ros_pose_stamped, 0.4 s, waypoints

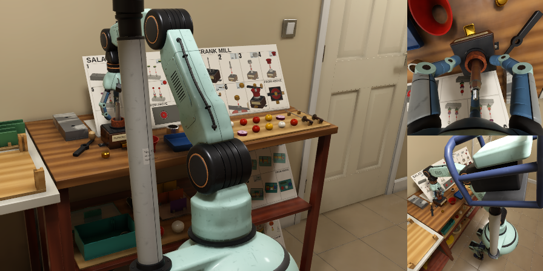R 547 37 108, 0 -1 -100, 71 71 -1, 61, tips 0 -38 146, 34 19 146, -33 19 146. Base. Camera -824 517 600, 80 -48 -37, -50 -86 4
pose: {position: {x: 0.5471, y: 0.0367, z: 0.1081}, orientation: {x: -0.382, y: -0.924, z: 0.006, w: 0.000}}
gripper: {position: 0.0612}
thumb: {thumb_x: 0.0000, thumb_y: -0.0384, thumb_z: 0.1462}
index: {index_x: 0.0336, index_y: 0.0192, index_z: 0.1464}
middle: {middle_x: -0.0334, middle_y: 0.0195, middle_z: 0.1464}
base: {forward: 0.0000, left: 0.0000, turn_left: 0.000}

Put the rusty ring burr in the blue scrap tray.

pose: {position: {x: 0.5473, y: 0.0368, z: 0.0874}, orientation: {x: -0.382, y: -0.924, z: 0.005, w: -0.002}}
gripper: {position: 0.0465}
thumb: {thumb_x: 0.0000, thumb_y: -0.0311, thumb_z: 0.1461}
index: {index_x: 0.0267, index_y: 0.0157, index_z: 0.1464}
middle: {middle_x: -0.0265, middle_y: 0.0149, middle_z: 0.1464}
